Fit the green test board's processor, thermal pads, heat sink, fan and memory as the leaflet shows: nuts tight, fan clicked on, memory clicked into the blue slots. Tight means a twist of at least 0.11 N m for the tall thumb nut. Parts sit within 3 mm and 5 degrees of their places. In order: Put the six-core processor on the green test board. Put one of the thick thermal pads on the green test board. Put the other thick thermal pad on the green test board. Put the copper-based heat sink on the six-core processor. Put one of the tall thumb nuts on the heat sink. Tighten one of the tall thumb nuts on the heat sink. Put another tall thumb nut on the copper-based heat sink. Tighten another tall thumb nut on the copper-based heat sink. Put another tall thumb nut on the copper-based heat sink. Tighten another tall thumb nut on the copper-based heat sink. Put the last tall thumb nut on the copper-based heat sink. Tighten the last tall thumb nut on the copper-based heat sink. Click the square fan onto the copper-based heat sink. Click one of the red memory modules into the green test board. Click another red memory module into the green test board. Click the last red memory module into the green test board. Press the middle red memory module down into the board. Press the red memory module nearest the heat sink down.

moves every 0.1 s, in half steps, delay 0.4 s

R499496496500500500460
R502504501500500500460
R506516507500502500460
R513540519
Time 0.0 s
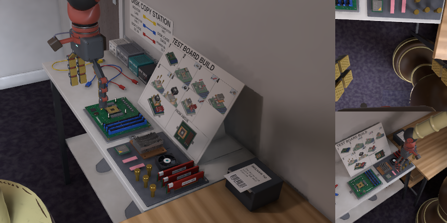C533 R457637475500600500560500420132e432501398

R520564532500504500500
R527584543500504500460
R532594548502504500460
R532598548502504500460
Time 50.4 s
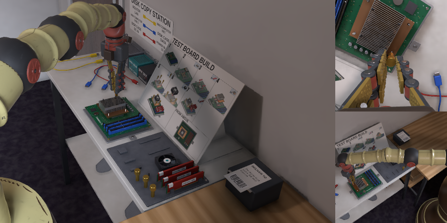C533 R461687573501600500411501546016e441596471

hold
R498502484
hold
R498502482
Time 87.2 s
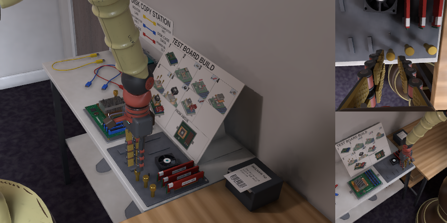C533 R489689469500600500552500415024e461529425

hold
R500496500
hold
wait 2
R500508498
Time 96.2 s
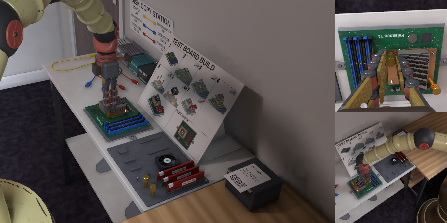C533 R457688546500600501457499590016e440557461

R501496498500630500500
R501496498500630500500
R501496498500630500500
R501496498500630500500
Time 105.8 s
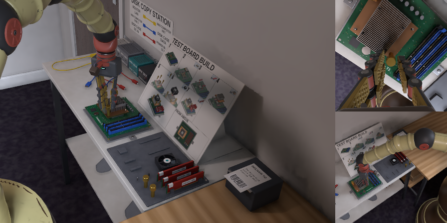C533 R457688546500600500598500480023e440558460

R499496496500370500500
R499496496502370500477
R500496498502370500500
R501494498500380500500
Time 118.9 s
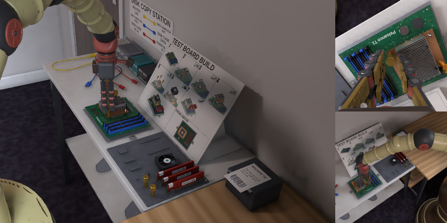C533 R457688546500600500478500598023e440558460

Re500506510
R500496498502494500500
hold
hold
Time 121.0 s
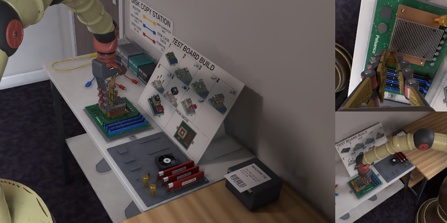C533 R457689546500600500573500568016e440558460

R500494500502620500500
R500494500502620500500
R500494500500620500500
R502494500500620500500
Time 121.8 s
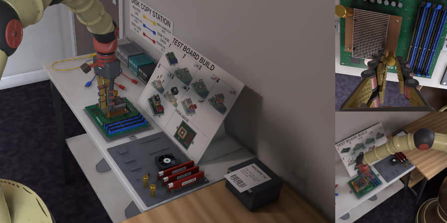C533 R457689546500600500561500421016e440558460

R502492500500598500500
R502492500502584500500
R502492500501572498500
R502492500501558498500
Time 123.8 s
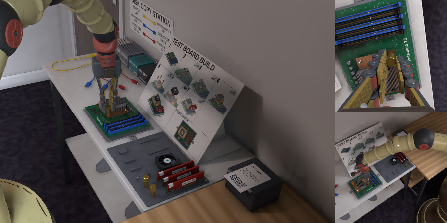C533 R457689546500600500406500466016e440558460

hold
hold
hold
R502494500502498500510
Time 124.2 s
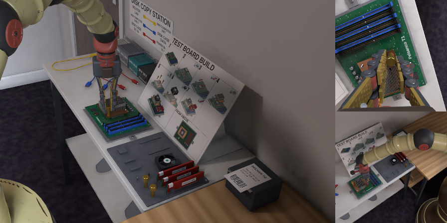C533 R457689546500600500402500482016e440558460

R502494500502498500507
hold
hold
hold
R499496496500500500500
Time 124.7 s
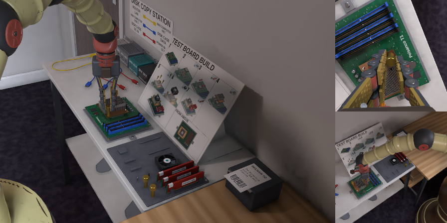C533 R457689546500600500401500487015e440558460

R497494497500476500500
R497494495500432500500
R499494494500398500500
R499496496500384500500
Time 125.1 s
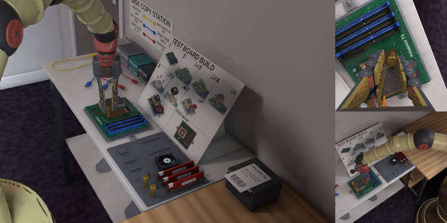C533 R458688546500600500401500487022e440558460

R500496498500382500477
R499498496500382500500
R499496496500406500500
R499496496500450502500
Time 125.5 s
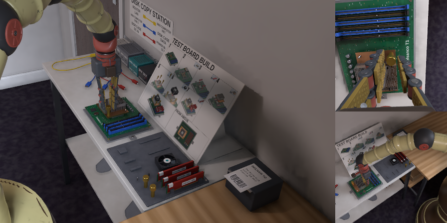C533 R457688546501600500419501442022e440558460

hold
hold
hold
hold
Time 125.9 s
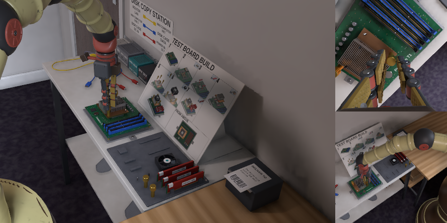C533 R457688546501600500477500403017e440558460

hold
R501494498502516500500
R501494498502530500500
R501494498500538500500
R500494498500540500500
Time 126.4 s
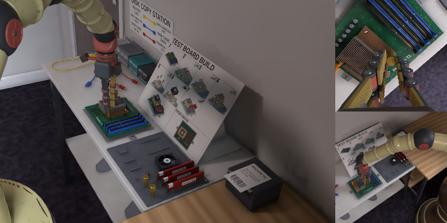C533 R457688546500600500479500402016e440558460

R500494498500540498500
R500494498501540498500
R500494498502540500500
R500494498502538500500
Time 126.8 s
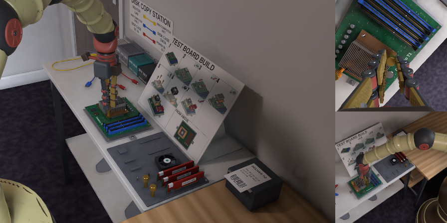C533 R457688546500600500463500407016e440558460

R500494498500526500500
hold
hold
R501496498502500500510
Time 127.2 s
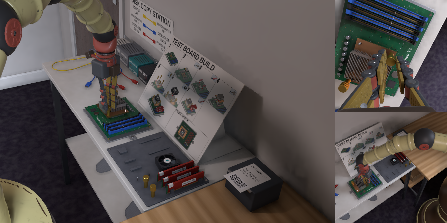C533 R457688546501600500440500420016e440558460

R501496498502500500508
hold
hold
hold
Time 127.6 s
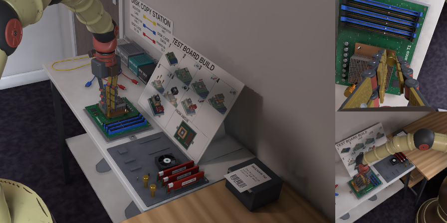C533 R457688546500600500432500427015e440558460

R499496496
R499494494
R498484492
R502472485500496500503
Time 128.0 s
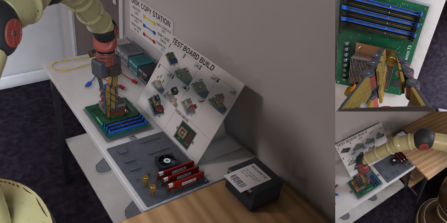C533 R457688546500600501432501427020e440558460

R516464463500484500500
R529466435500472500500
R538478412500464500500
R542492403498458500500
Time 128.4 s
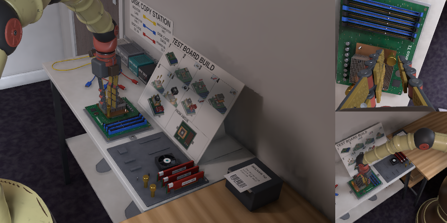C533 R457687546501600501432501427024e440557460

R547502398498456500500
R546504396498454500500
R548504393498452500500
R548502393498452500500
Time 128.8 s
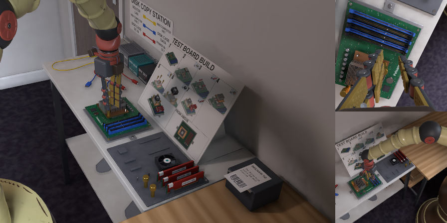C533 R462682535501600501445501417027e442547453

R548502393500452498500
R547502392500454498500
R547504392498454499500
R548504393498454500500
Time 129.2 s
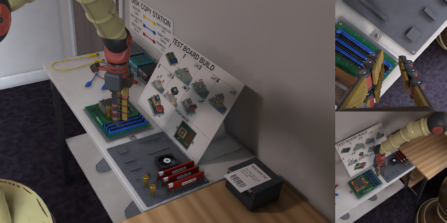C533 R472683515500600501474501404027e448538444

R546504396498454500500
R545502400500456500500
R538502412500460498500
R533504426498466499500
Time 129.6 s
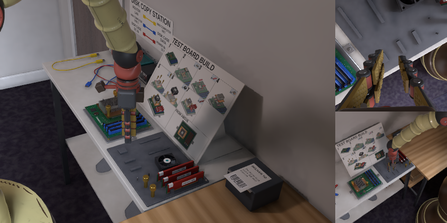C533 R482684494500600501506501400027e454532434

R527506436498472499500
R525510444498476499500
R517512461500482498500
R509512477500490500500
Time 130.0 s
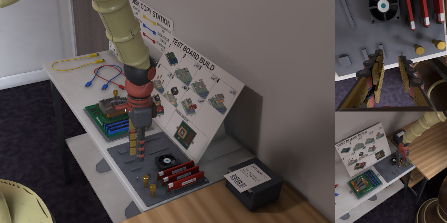C533 R491686474500600501535501407027e460528425

R503508489
hold
hold
hold
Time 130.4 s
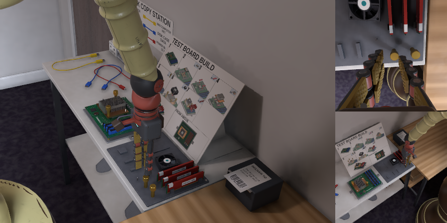C533 R496688464500600501551500414027e464528420

hold
hold
R500496500
hold
hold
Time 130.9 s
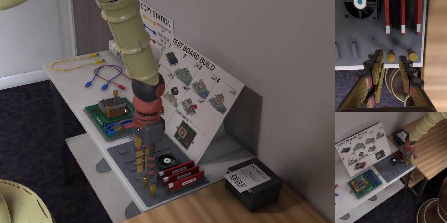C533 R496690462500600500552500415027e465529421

hold
R499508496
R499520496
R499526496
R500520500
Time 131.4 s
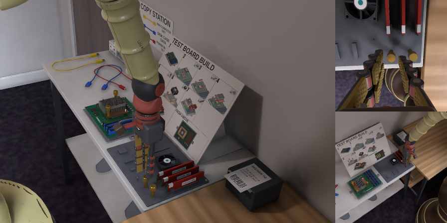C533 R496689463500600500552500415027e465529421

R500510498
hold
hold
R499496496500500498473
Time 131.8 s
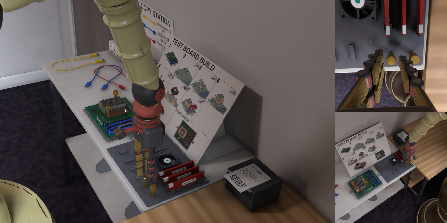C533 R496694463500600500552500415027e466531422

hold
hold
R500496498
hold
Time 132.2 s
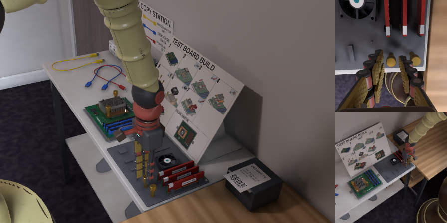C533 R496695463500600500552500415027e467533423

hold
hold
hold
hold
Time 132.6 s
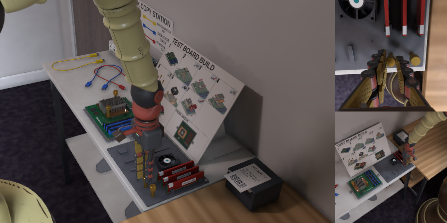C533 R496695463501600500552499415016e466533423

hold
R500482498
R498468500500498500500
R498462507500488500500
R494470518500478500500
R490478535500460502500
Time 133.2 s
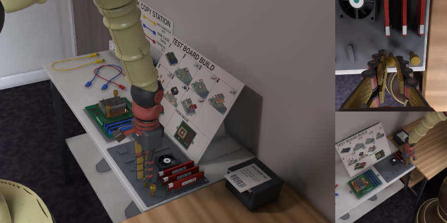C533 R496695463501600500552500415016e466532423

R486484551500440502500
R482488570500418502500
R477490584502402500500
R472490595502390500500
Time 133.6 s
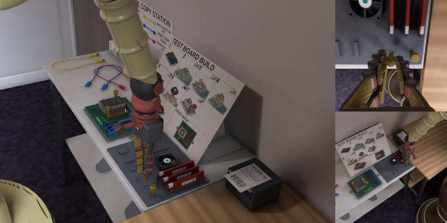C533 R496689464501600500558499419016e464529422

R471490600502384501500
R472488604500380502500
R474488603500380502500
R474488603502380501500
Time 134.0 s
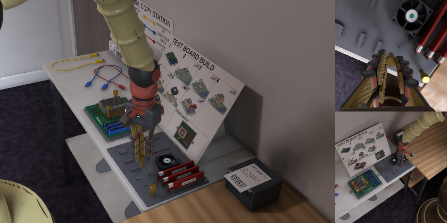C533 R492687478500600500591500459016e461531427

R472488604504380501500
R470490602504378501500
R472488604502378500500
R473488601502380500500
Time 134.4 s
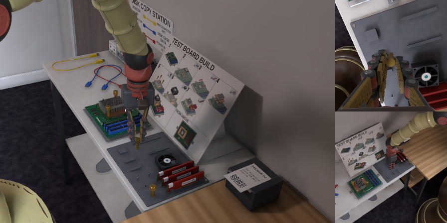C533 R487686499500600499592501539016e457536437

R473488601502382501500
R475490591502392501500
R477490582502404501500
R480492569504416501500
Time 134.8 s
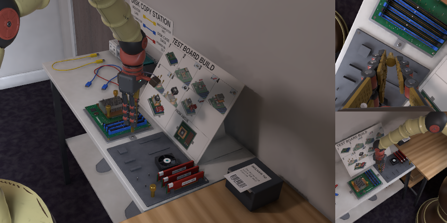C533 R481684520500600499533501594016e453544447

R482494562504426501500
R485498555502432500500
R486500553502436500500
R487506538502452500500
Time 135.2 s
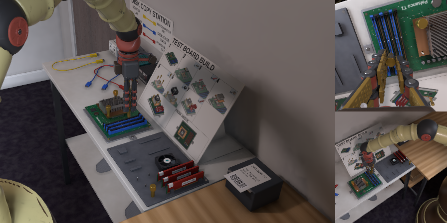C533 R476683539500600499459501591016e450554456

R493508522502470500500
R498506507
R500500500502496500500
hold
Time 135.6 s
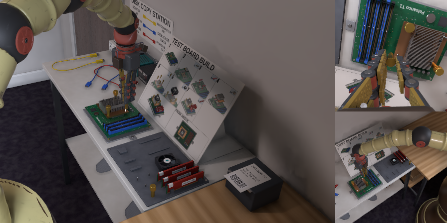C533 R473683552500600499421501561016e448564462

hold
hold
hold
R499498496
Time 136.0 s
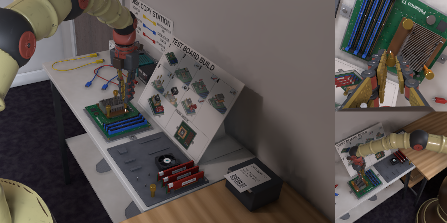C533 R472685555501600500413501550016e447567463

R499500494
R499502494
R501504496
R501504498
R500506498
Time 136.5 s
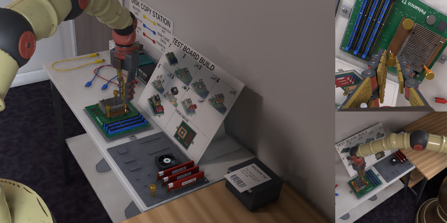C533 R472685555501600500413501550016e447567463

R499496496
hold
hold
hold
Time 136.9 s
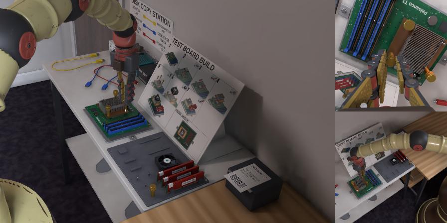C533 R472687555500600500413500550016e447568464

hold
R500494498
hold
R500496498
R499500496
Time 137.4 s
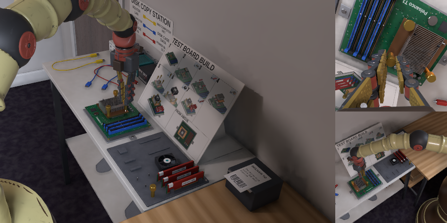C533 R472687555501600500413501550016e447568463

R499502496
R499504496
hold
R499498496
R499498496
R499502496
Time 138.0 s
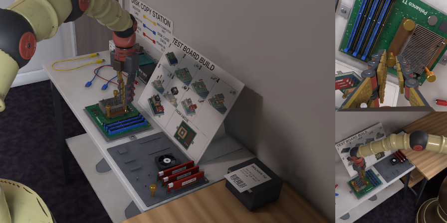C533 R472687555501600500413501550016e447569464

R500502498
hold
hold
hold
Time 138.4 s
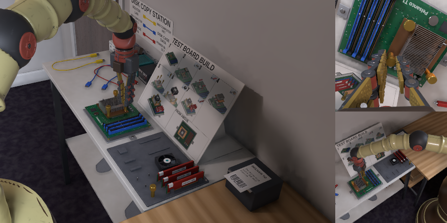C533 R472688555501600500413500550016e447569464

hold
R499502496
hold
R498502499
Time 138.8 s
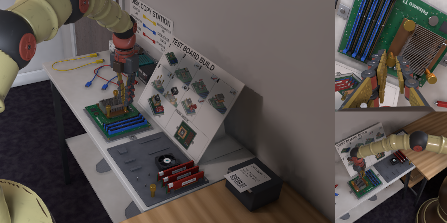C533 R472688555501600500413501550016e447570464

hold
R500502500
R500500500
hold
R501500498
R503500497
hold
R501500498
R501500494
hold
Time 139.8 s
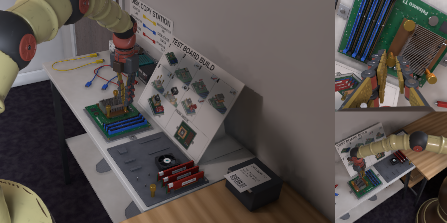C533 R472688555500600500413501550016e448570464

hold
R499500494
R496500493
hold
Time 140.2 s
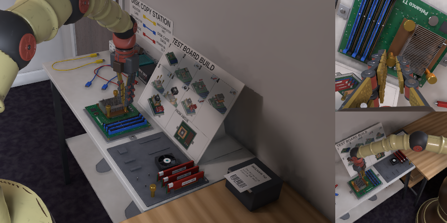C533 R472688555500600500413500550016e448570464

R497502495
R495502497
hold
R493502498500500502500
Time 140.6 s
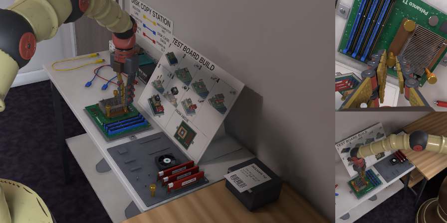C533 R472688555501600500413500550016e447569464

R496502499
R496502501
hold
R497502503
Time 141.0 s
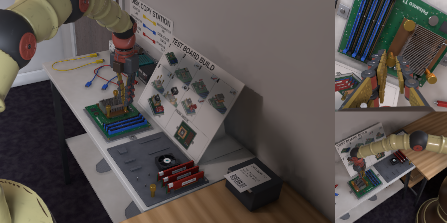C533 R472688555501600500413501550016e447569464

hold
R498502500
R500500498
R501500496
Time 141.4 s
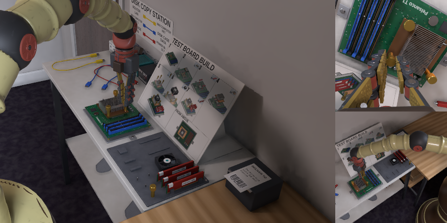C533 R472688555500600500413501550016e447570464

R500500492
R500500490
R500500490
hold
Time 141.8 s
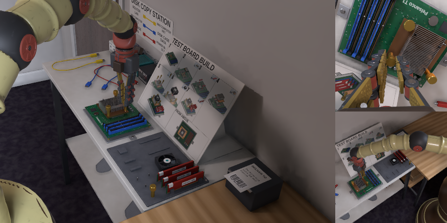C533 R472688555500600500413500550016e448570464

hold
R500502490500498500500
R502502491
R501502489
